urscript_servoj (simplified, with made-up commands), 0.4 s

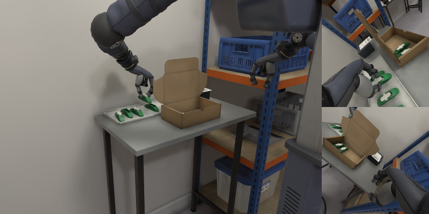R joints -35 16 -9 143 7 -64 0, 303 -165 162, 9 2 -100, 94 33 9, 28, tips 15 25 124, 24 68 125, 6 68 125, -10 40 66, -21 39 59. L joints 41 44 -56 70 96 -61 -73, 535 251 94, 0 0 -100, -19 98 0, 17, tips 15 -31 124, 23 -62 125, 7 -62 125, -10 -41 60, -21 -40 54. Torso joints 854. Base. Camera -463 558 395, 88 -34 -33, -36 -93 0
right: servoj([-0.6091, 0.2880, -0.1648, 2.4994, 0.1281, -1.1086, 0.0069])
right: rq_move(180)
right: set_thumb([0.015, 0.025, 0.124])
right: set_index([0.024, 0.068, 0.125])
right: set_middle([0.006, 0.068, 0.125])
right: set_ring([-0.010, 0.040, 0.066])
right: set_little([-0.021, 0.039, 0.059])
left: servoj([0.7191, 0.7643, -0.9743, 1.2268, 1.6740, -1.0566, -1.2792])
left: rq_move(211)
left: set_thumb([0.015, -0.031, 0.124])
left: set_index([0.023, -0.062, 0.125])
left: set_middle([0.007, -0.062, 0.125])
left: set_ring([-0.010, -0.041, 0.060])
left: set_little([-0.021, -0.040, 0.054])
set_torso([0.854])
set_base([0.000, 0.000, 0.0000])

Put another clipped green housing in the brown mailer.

right: servoj([-0.6106, 0.2882, -0.1649, 2.4970, 0.1273, -1.1046, 0.0065])
right: rq_move(181)
right: set_ring([-0.010, 0.040, 0.067])
left: servoj([0.7419, 1.0199, -0.9088, 1.5505, 1.7485, -1.1481, -1.1172])
left: rq_move(250)
left: set_thumb([0.016, -0.041, 0.121])
left: set_index([0.023, -0.058, 0.124])
left: set_middle([0.006, -0.058, 0.123])
left: set_ring([-0.010, -0.041, 0.057])
left: set_little([-0.021, -0.040, 0.052])
set_base([0.000, 0.000, 0.0003])
